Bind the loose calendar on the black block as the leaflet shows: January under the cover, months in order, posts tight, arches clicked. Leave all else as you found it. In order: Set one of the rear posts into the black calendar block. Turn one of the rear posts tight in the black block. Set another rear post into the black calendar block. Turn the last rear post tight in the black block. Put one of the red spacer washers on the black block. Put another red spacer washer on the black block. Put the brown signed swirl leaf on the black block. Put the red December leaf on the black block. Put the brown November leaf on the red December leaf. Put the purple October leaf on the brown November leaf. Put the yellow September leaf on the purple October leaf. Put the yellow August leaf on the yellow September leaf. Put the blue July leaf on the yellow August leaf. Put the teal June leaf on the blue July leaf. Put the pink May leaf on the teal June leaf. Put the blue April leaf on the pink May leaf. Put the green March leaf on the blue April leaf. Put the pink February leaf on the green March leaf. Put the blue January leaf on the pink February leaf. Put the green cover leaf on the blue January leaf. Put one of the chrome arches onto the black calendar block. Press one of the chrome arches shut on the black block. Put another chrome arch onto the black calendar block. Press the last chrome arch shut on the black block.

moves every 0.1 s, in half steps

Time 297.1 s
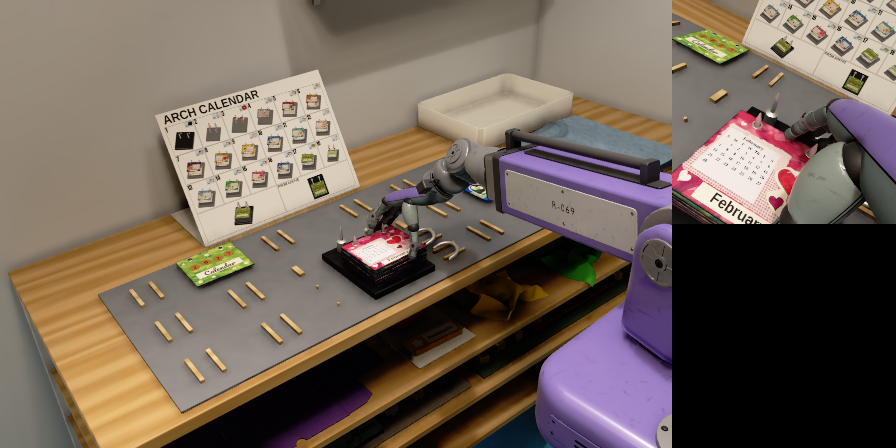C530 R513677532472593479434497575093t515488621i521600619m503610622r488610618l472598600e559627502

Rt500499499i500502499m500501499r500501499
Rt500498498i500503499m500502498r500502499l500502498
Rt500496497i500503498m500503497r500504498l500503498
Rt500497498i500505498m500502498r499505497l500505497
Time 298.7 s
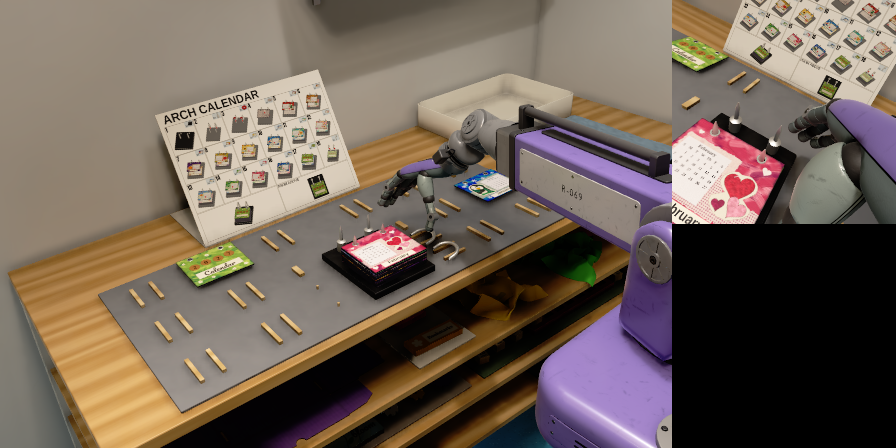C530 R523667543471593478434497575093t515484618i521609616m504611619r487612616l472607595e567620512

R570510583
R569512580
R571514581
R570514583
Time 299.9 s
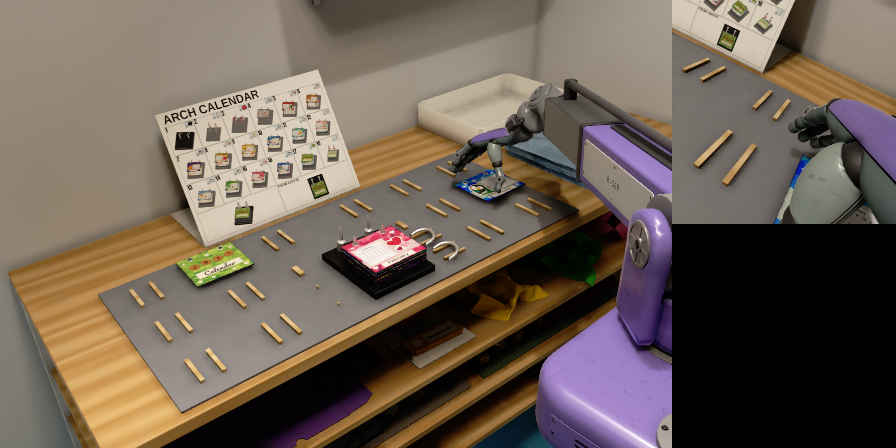C530 R566677595471593478434497575093t515484618i521609616m504611619r487612616l472607595e602629563

R565512576
R558510568
R545508552
R528504532
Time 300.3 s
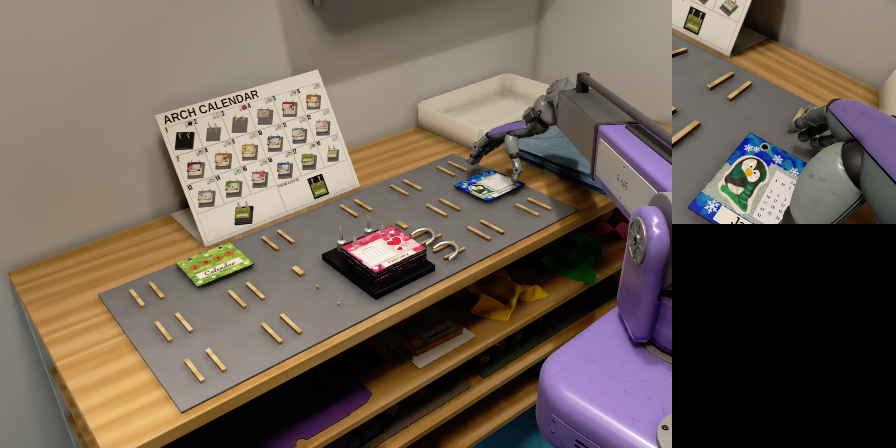C530 R578680609471593478434497575093t515484618i521609616m504611619r487612616l472607595e612631577

R514500516
R504498505
R501498498500500500500
hold
hold
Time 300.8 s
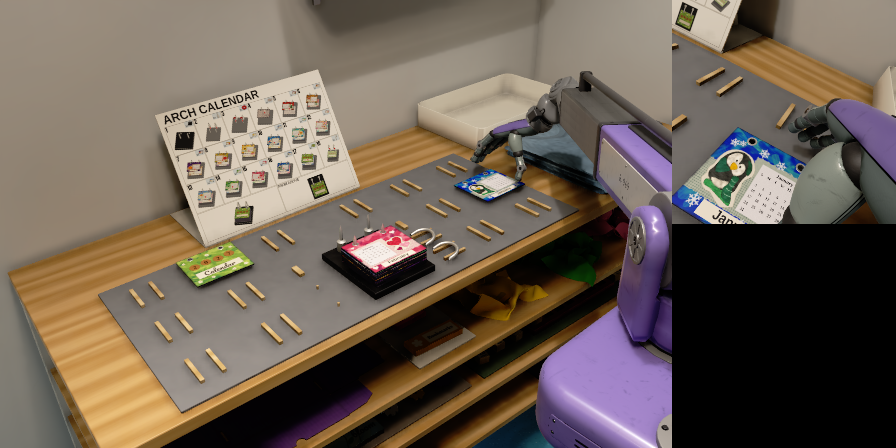C530 R580680612471593478434497575093t515484618i521609616m504611619r487612616l472607595e614632579

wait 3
R498496499
hold
R499498497
hold
hold
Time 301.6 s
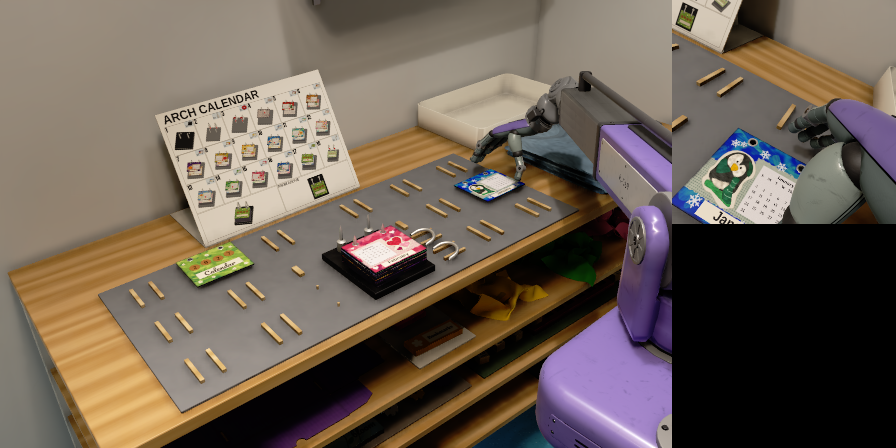C530 R580680612471593478434497575093t515484618i521609616m504611619r487612616l472607595e613631579

R501506498
R501516498
R501528498
R501536498
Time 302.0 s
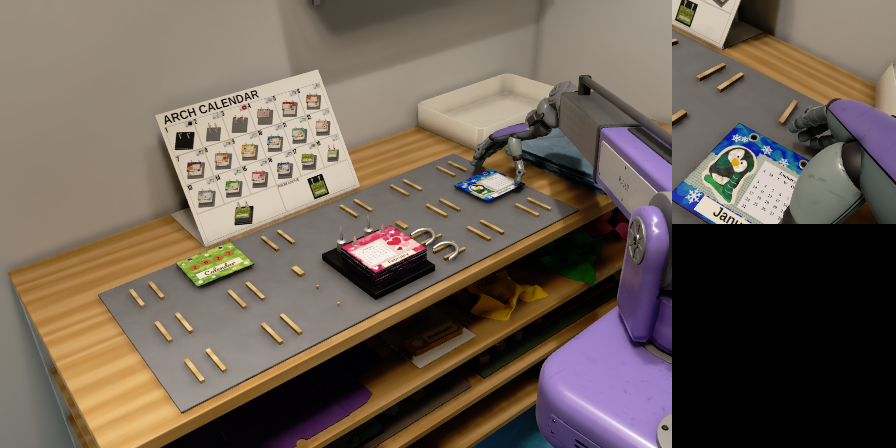C530 R580684612471593478434497575093t515484618i521609616m504611619r487612616l472607595e614634579

R501532498
R501522498
R501510498
hold
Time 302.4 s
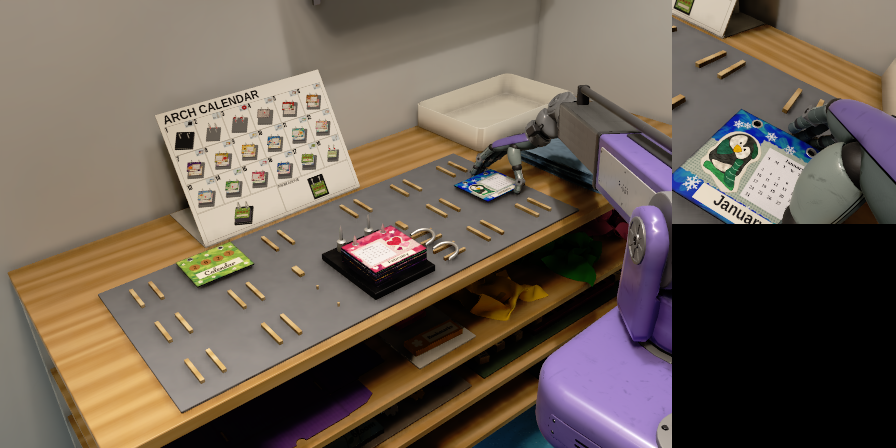C530 R580689612471593478434497575093t515484618i521609616m504611619r487612616l472607595e614639579

hold
Rt500501501i500499501m500499501r500498501l500494504
Rt500505503i500496503m500495503r500494503l500492505
Rt500508504i500493504m500492504r500491503l500491505
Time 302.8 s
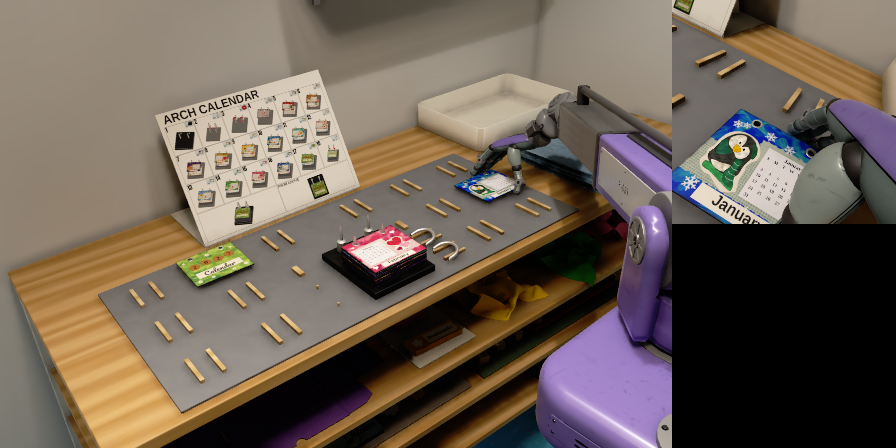C530 R580689612471593478434497575093t515486620i521607618m504608621r487609618l472601599e614639579

Rt500510503i500491504m500490503r500489502l500493504
Rt500499499i500490503m501500500r500497501
Rt499503500i500501500m501498500r500496501l500501500
Rt498509502i500502500m501497501r500496501
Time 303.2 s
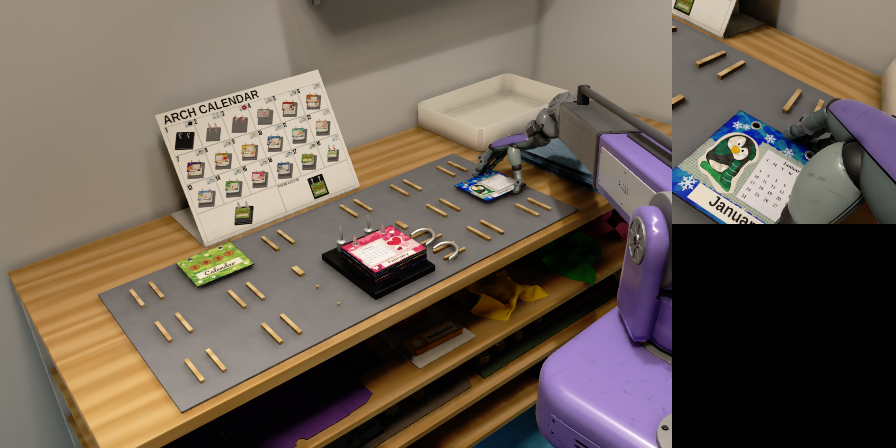C530 R580689612471593478434497575093t516486620i521601620m504607622r487605618l472597601e614639579

Rt499510502m500496501r500496501
Rt498508502
Rt497506501i500498501r501494502
Rm500494501
Ri500499500
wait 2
R498486499
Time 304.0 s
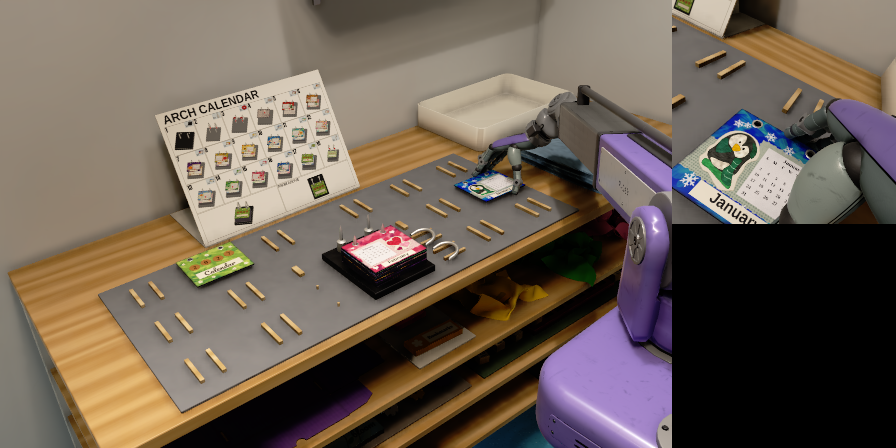C530 R580689612471593478434497575093t517488621i521602620m504608622r488606618l472598600e614639579

R496472495
R480460474t496506500i500498500m501495501
R460454450
R443456431499498502500
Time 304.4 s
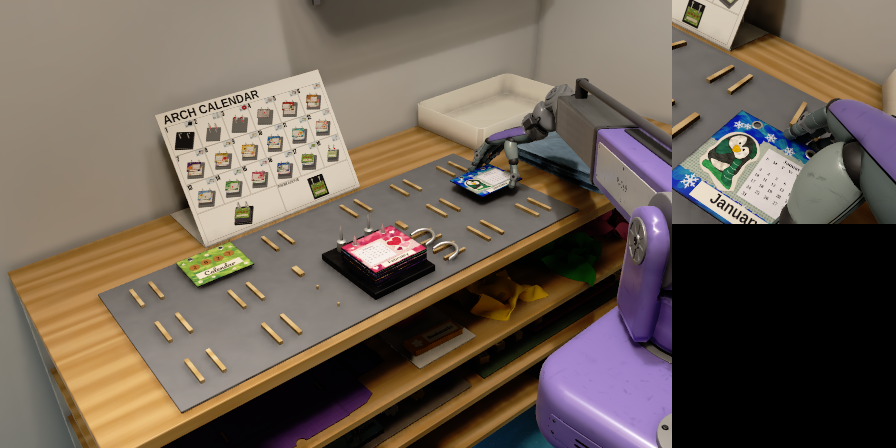C530 R576682607471593478434497575093t516489621i521600620m504608622r488606618l472598600e610633574

R433462421
R429466414
R427468414
R429472414
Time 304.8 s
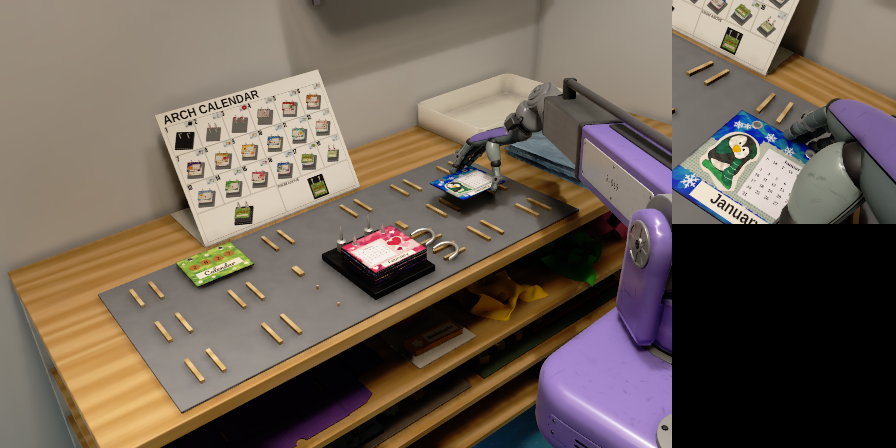C530 R562675590471593478434497575093t516489621i521600620m504608622r488606618l472598600e598627557

R427474414
R429476414499498502500
R427478414t496505500
R427480414
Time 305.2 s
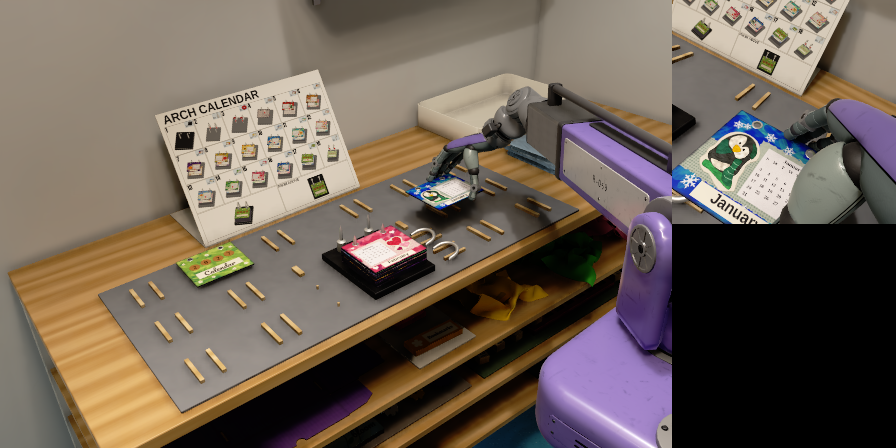C530 R546670572471593478433497574093t516489621i521600620m504608622r488606618l472598600e585622540

R426482413
R427484414
R429488414499498502500
R427492414
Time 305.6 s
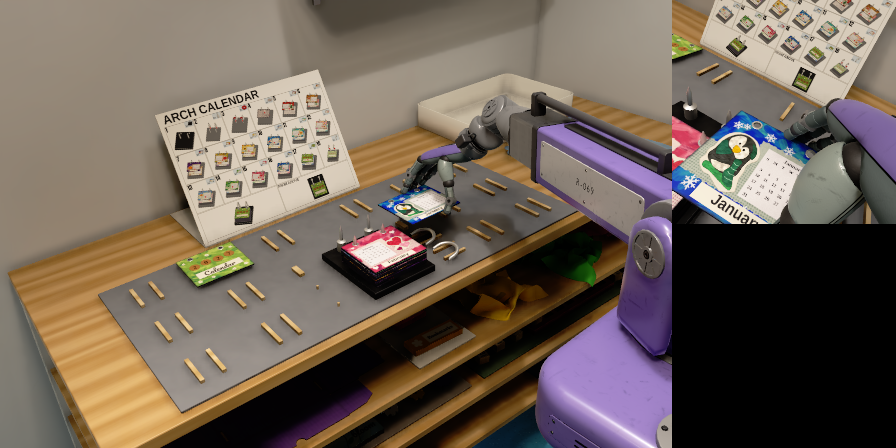C530 R531667554471593478433497574093t515488621i521600620m504608622r488606618l472598600e573620523

R428496412
R434504419501500503500
R441510427
R457512449
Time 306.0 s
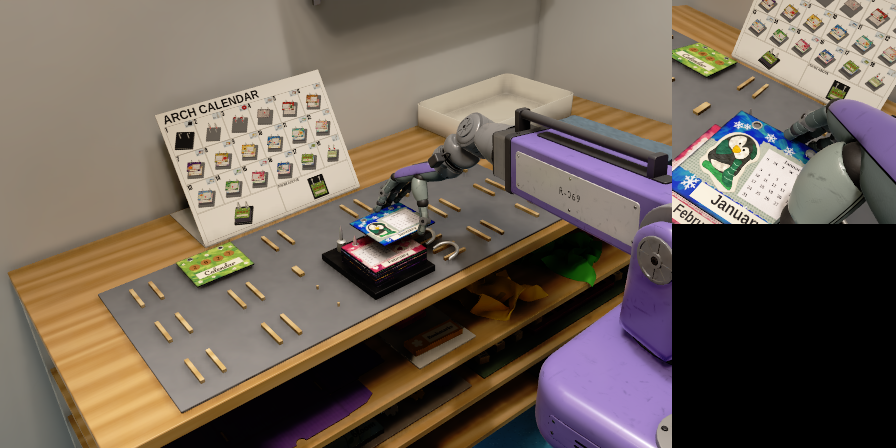C530 R516668537470593478433496574093t515488621i521600620m504608622r488606618l472598600e562620507

R473510468
R489506486
hold
hold
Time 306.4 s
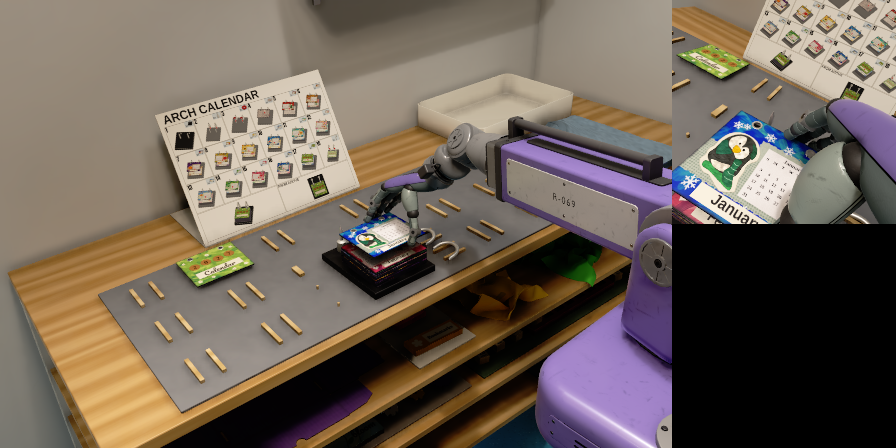C530 R513670532470593478433496574093t515488621i521600620m504608622r488606618l472598600e559622503

hold
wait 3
R504500502
hold
R503498499
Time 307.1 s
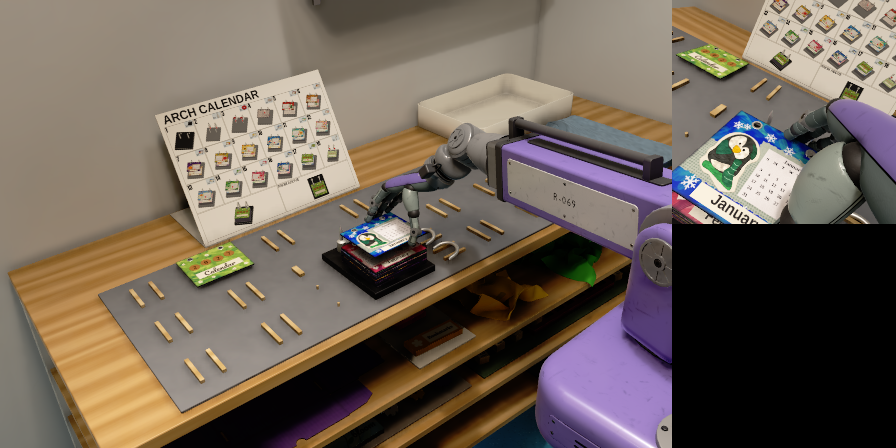C530 R513670533470593478433496574093t515488621i521600620m504608622r488606618l472598600e560622503

hold
hold
R501504498
R499508497t498505501m500495501
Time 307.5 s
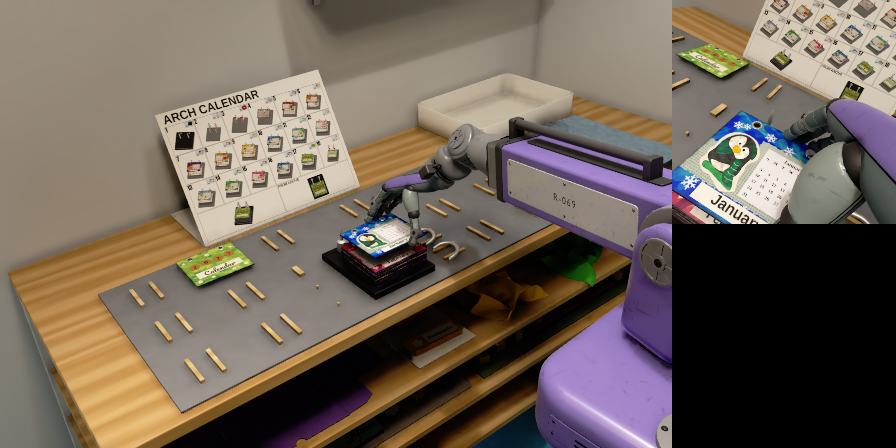C530 R513670532470593478433496574093t515488621i521600620m504608622r488606618l472598600e560622503

R499510497
R501512498
R503514499
R503514499
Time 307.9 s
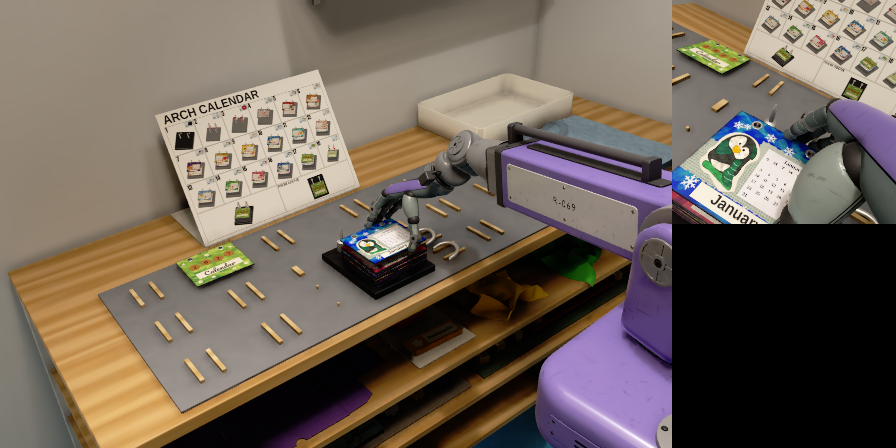C530 R513673532470593478433496574093t515488621i521600620m504608622r488606618l472598600e560624503

R501516498
R501516498
hold
R502502501
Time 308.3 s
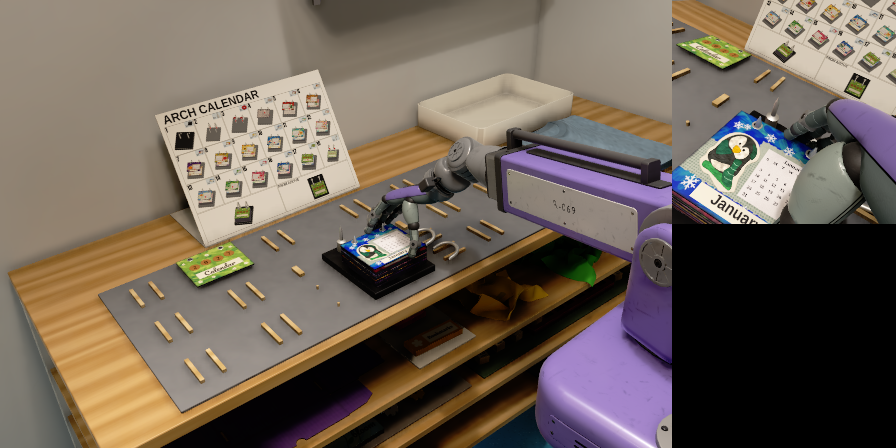C530 R513676532470593478433496574093t515488621i521600620m504608622r488606618l472598600e560627503

hold
hold
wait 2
Rt499502500m500497500r501497501
Rt500499500m500499500r500499500
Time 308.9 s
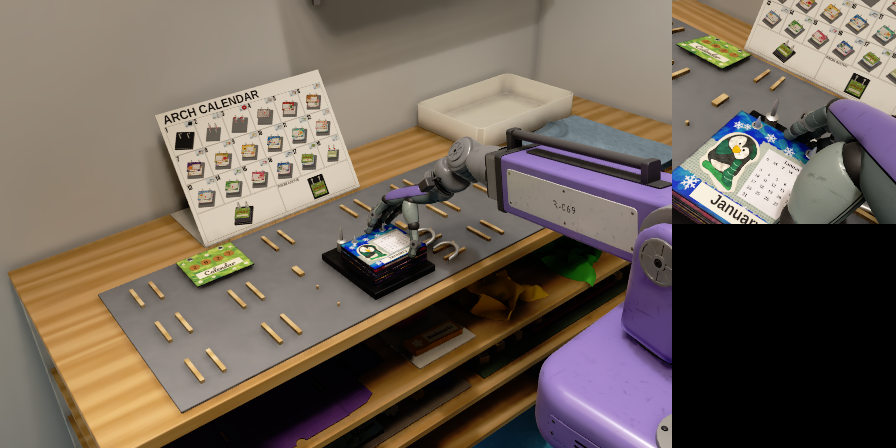C530 R513676532470593478433496574093t515488621i521600620m504608622r488606618l472598600e560627503

Ri500501500m500501500r500501500
Rt500500499i500501499l500501499
Rt500500499i500502499m500501499
Rt500499499i500502499m500502499l500502499
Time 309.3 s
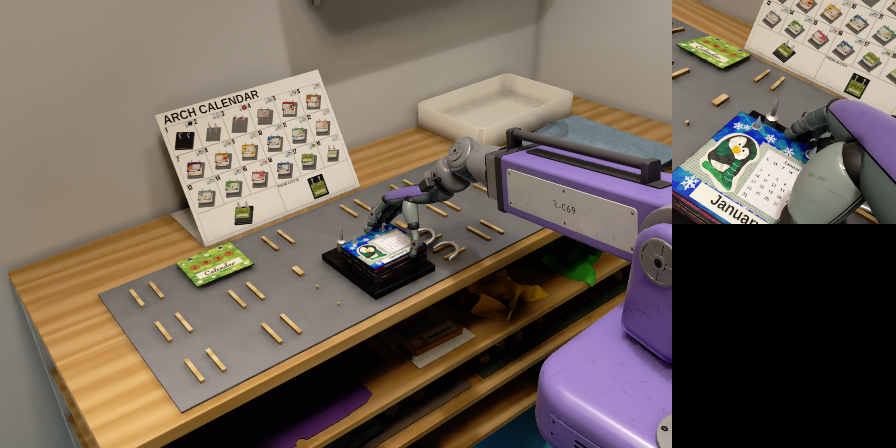C530 R513676532470593478433496574093t516487620i521601619m504609621r487608618l472599600e560627503

Rt499497498i500502499m500503498r500500501l500502499
Rr500502500
Ri500504499r500504498l500504498
Ri500505498r500504497l499506496
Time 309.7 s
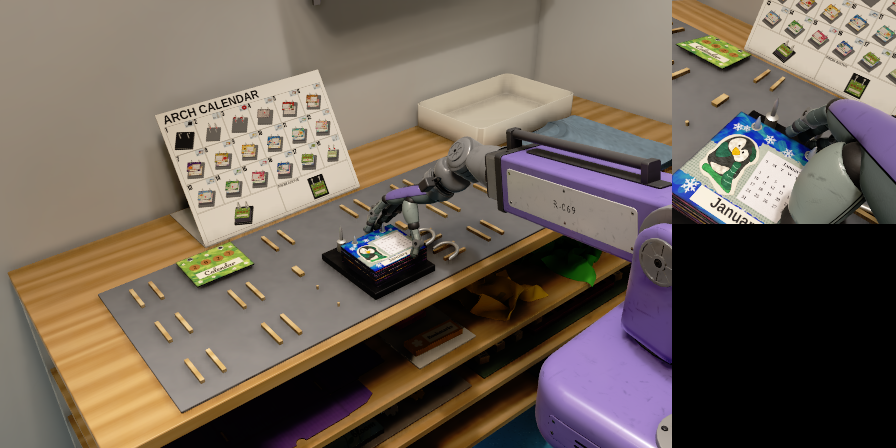C530 R513676532470593478433496574093t515484618i522605618m503612620r487610617l472602598e560627503

R501492498i500505498m500499500l499506496
R501480498t500500501r500501499
R493464501
R478448504i500501500
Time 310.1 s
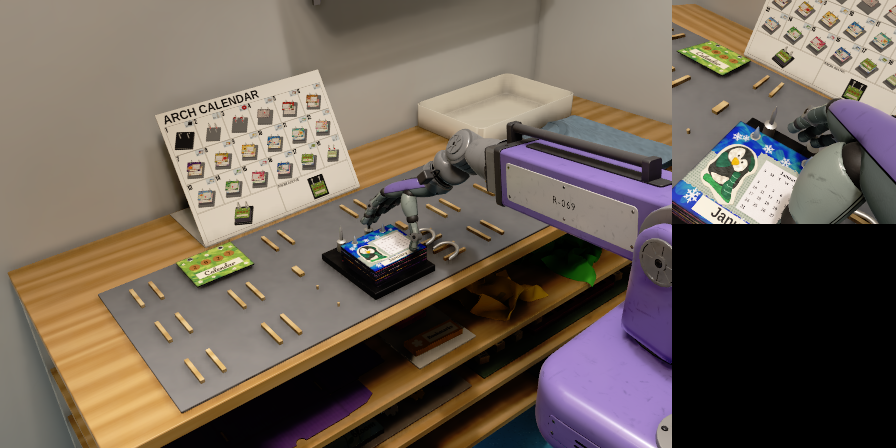C530 R512671532470593478433496574093t515484619i522609616m504611620r487612616l471607595e559624503

R449452508500502500500
R416472511
R394492513500502500500r500499500
R389500515
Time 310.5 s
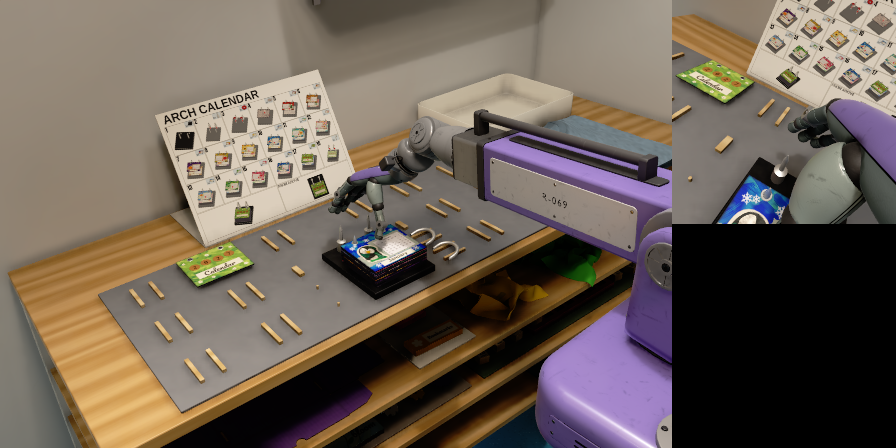C530 R494666535470593478433497575093t515484619i522609616m504611620r487612616l471607595e546619506

R389506515500502500500
R390510513500504500500
R389512515
R390514513
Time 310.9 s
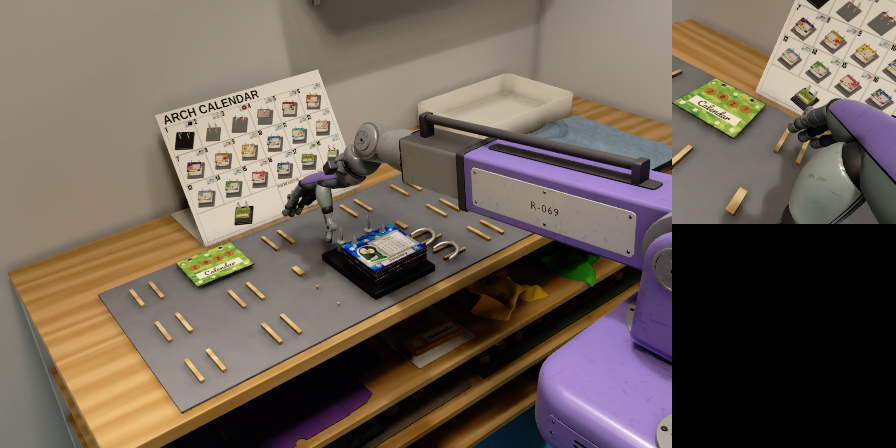C530 R470668538471593478435497576093t515484619i522609616m504611620r487611616l471607595e524620510

R392518514499502502500
R392520514
R393522515502504501500
R392526514
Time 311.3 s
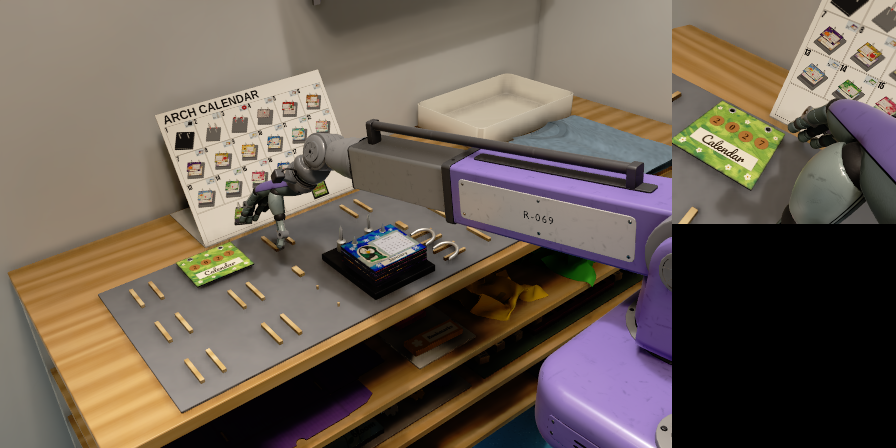C530 R447673541471593478436498577093t515484619i522609616m504611620r487611616l471607595e503624515

R397528513
R406532513500502500500
R427528510
R450520506
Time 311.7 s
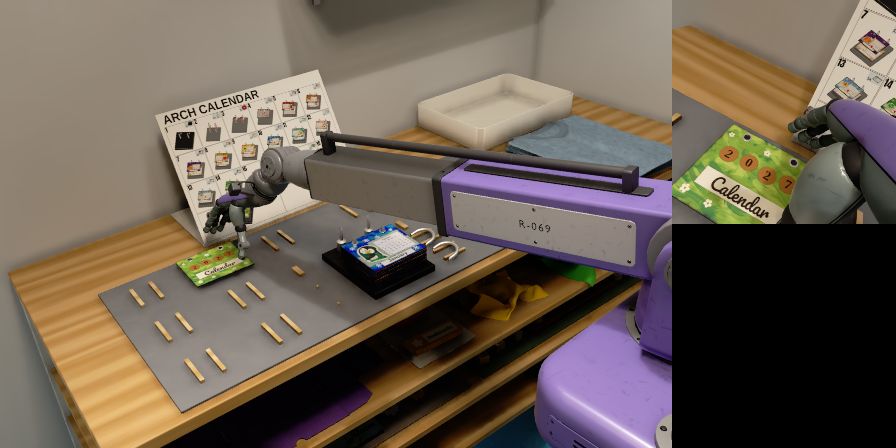C530 R428679543471593478437498577093t515484619i522609616m504611620r487611616l471607595e484630518

R476510503
R493502501
hold
hold
hold
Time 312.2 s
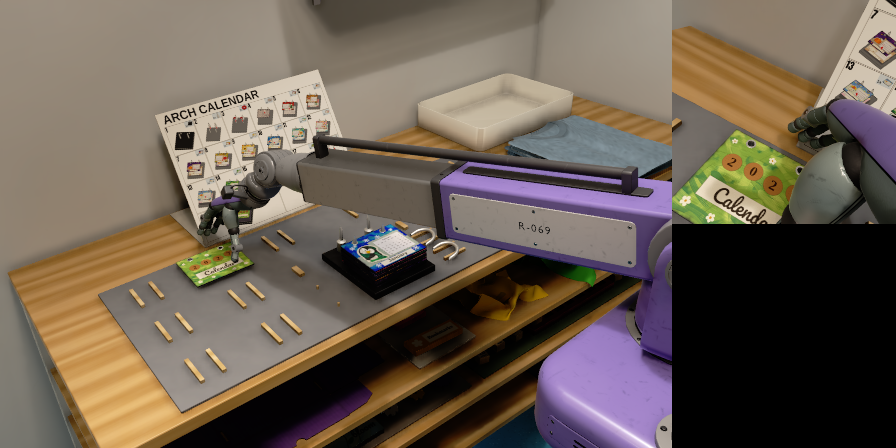C530 R426680543471593479437498577093t515484619i522609616m504611620r487611616l471607595e480631519

R504506500
R505516498
R506526496
R505534494
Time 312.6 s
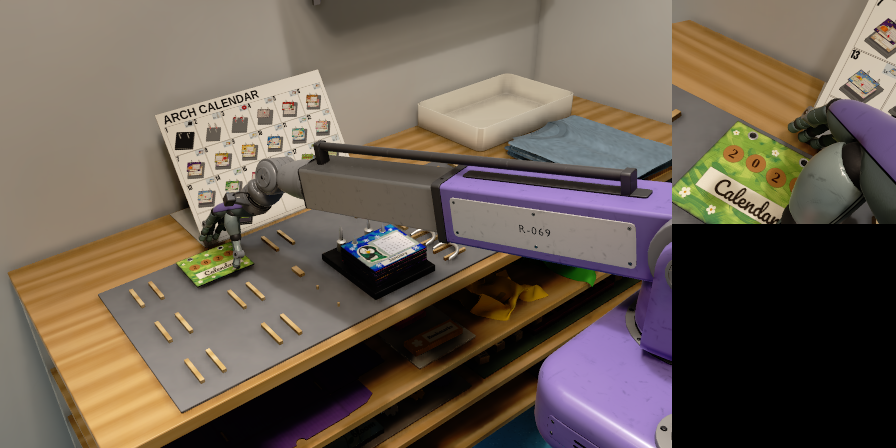C530 R427685543471593479437498577093t515484619i522609616m504611620r487611616l471607595e481634518

R505530496
R503520499
R503510499
hold
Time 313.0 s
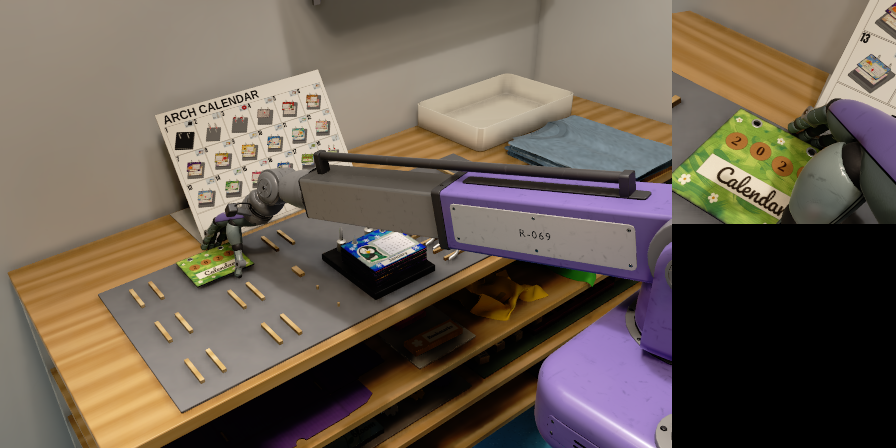C530 R427689543471593479437498577093t515484619i522609616m504611620r487611615l471607595e481639518

hold
Rr500500501
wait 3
R503496499
hold
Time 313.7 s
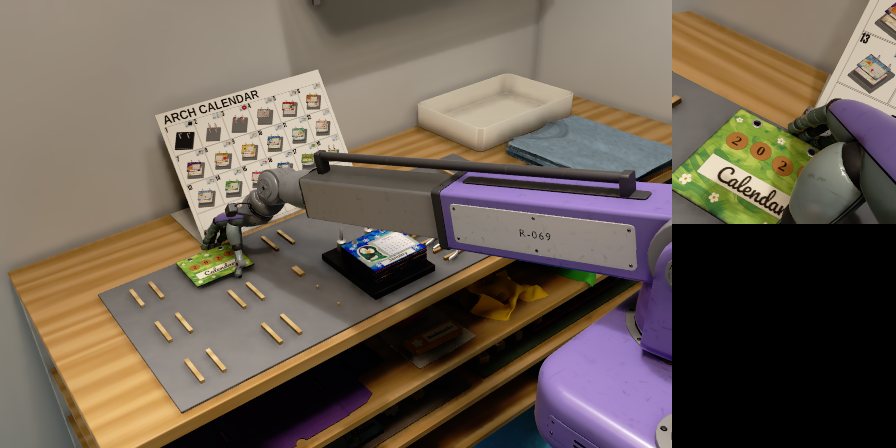C530 R427689543471593479437498577093t515484619i522609616m504611620r487612616l471607595e481639518

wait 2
Rt500505502i500495503m500496502r500494503l500493505
Rt500508503i500492504m500493503r500491503l501491506
Rt500511503i500490504m500490503r500488503l501490506
Rt500499499i499490503m501500500r500492502l500496502
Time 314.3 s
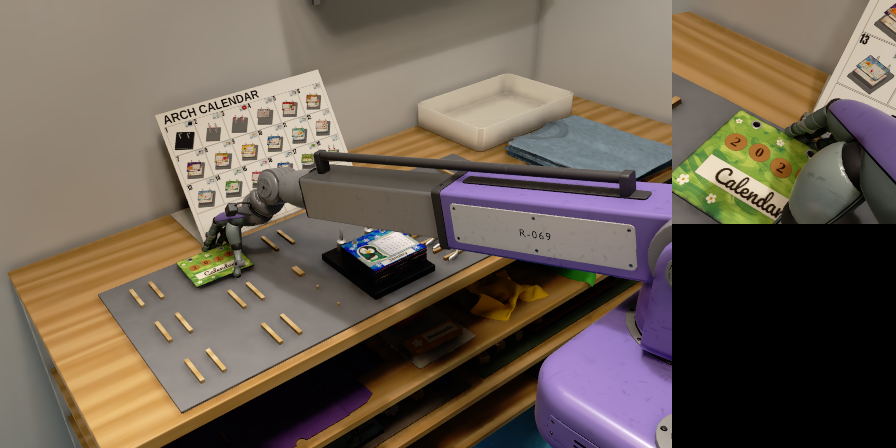C530 R427689543470593479437497577093t516487621i522603619m503607622r488606618l472599600e481639518

Rt499503500i499501500m501500500r500497501l500501500
Rt498509502i500502499m501499500r500497501
Rt499508502i499500500r500496501
Ri500497501m500497501
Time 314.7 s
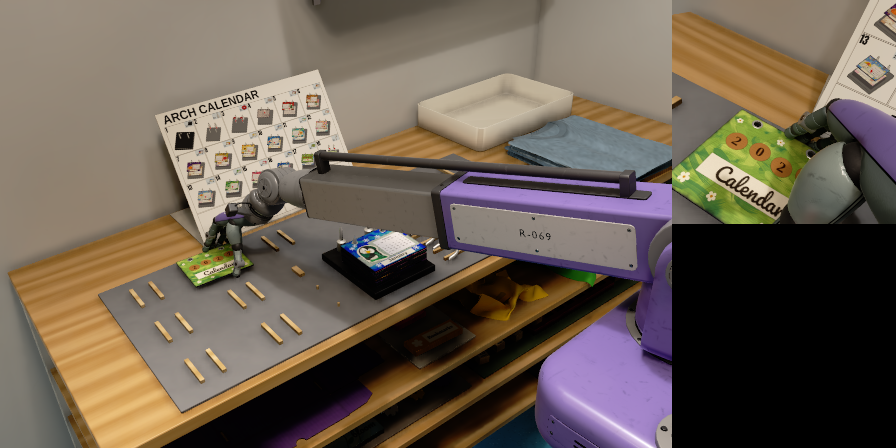C530 R427689543470593479437497577093t516489621i521602619m504608621r488607618l472599600e481639518

R502498501m500496501r500494502
Rl500499500
Rt497504501r500494502
R502496501
